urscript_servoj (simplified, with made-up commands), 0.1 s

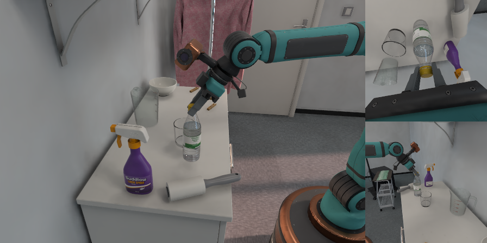R joints -68 -3 96 -5 51 9, 338 642 1065, 28 51 -81, -87 49 0, 28. Camera -231 998 1413, 75 -43 -51, -49 -87 0
servoj([-1.1874, -0.0451, 1.6732, -0.0951, 0.8987, 0.1626])
rq_move(189)

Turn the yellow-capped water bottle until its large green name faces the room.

servoj([-1.1358, -0.0433, 1.6700, 0.1176, 0.9052, -0.2047])
rq_move(197)
